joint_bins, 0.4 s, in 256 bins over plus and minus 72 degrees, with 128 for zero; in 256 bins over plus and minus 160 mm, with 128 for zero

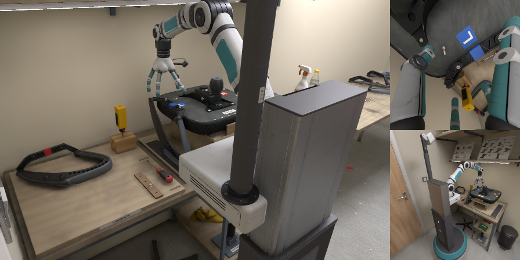R joints 6 43 68 0 69 -97, 719 -72 315, 0 0 -100, -1 100 0, 129, tips 0 -75 151, 113 -37 129, 42 58 152, -42 58 152, -110 -36 132. Torso joints 738. Base. Camera -438 608 791, 71 -53 -46, -59 -81 2

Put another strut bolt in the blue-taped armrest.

128 128 128 128 128 128 255 128 127 128 128 128 128 128 128 128 128 128 128 128 128 128 128 128 128 128
